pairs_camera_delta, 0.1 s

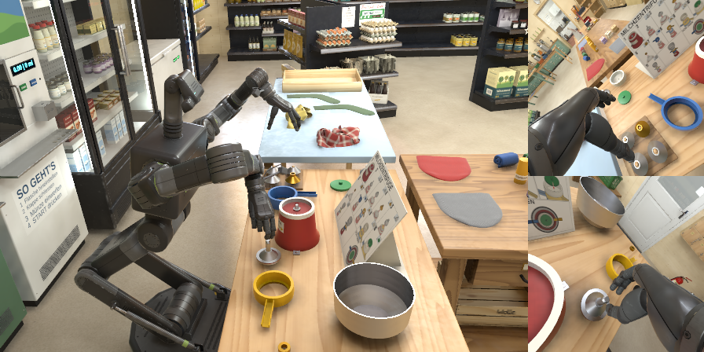R 11 183 1385, 5 88 47, 26 44 -86, 26, tips 15 26 125, 24 68 126, 6 67 125, -10 40 66, -22 39 60. L 79 -199 1735, 4 88 47, -98 -7 21, 96, tips 15 12 123, 21 -106 124, 4 -106 125, -13 -107 122, -28 -104 102. Base. Camera 922, -4 -88 -47

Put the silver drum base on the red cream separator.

R: position x=+0 y=+4 z=+1 grip=-1 thumb thumb_x=+0 thumb_y=+1 thumb_z=+0 index index_x=+0 index_y=+0 index_z=+0 middle middle_x=+0 middle_y=+0 middle_z=+0 ring ring_x=+0 ring_y=+0 ring_z=+0 little little_x=+0 little_y=+0 little_z=+0 | L: position x=+0 y=+0 z=+0 rotation rx=+0.0 ry=+0.0 rz=-0.1
